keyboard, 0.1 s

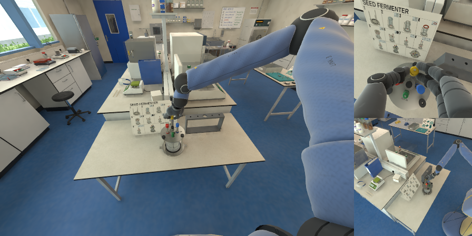R -37 533 643, -20 83 52, 94 0 35, 13, tips 0 -17 177, 15 17 178, -15 18 178. Base. Camera 1640, 0 65 76, 100 0 0

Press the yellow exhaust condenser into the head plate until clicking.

> f1 x12
